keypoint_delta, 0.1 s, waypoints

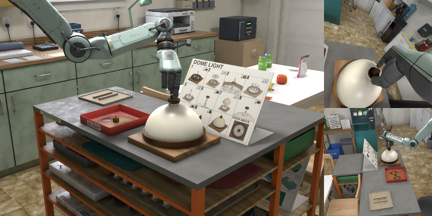R 41 405 1393, 0 100 0, 11 0 -99, 23, tips 20 27 148, 20 85 150, 8 53 81, -13 49 75. Base. Camera 606, 0 31 95, 100 1 0

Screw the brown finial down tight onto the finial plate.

R501500499487500494508500508t500499500i500500501m499499507r500499505 B500500500
